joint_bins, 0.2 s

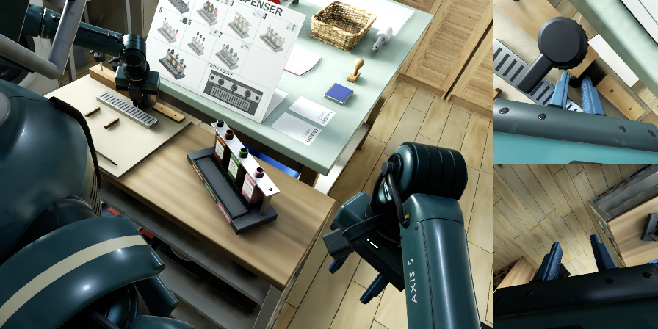R joints 102 76 -80 118 -77 108 -135, 359 -340 1075, 0 0 -100, 1 100 0, 46. L joints 75 66 -95 90 66 -67 -101, 495 438 826, 20 20 -96, 73 -68 1, 21. Torso joints 389. Base. Camera 5 -396 1536, 57 46 -69, 73 -66 16

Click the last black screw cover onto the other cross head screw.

128 128 128 128 128 128 128 106 128 128 128 128 128 128 128 0 128 128 128 128
